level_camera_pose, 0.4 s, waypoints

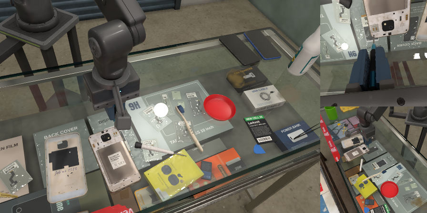R -55 448 335, 0 100 0, -88 0 -47, 10. Camera 537, 8 79 61, 99 -10 0
R486612334500600500412500453010

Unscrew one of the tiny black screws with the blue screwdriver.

R486612334500600500412501453001
